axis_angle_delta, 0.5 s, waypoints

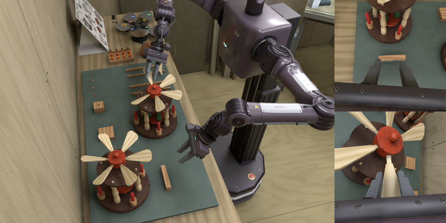R 509 -48 241, 43 47 -77, 86 4 51, 30. L 529 379 196, 59 -16 -79, -26 -96 0, 37. Base. Camera 810 979 1127, -24 -65 -72, -94 35 0

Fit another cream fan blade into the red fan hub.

right position: -0.6 1.2 -0.5; rotation: 0.33 0.10 -0.94 6.6; gripper: 0.0
left position: 0.0 0.0 0.0
base: 0.0 0.0 0.0
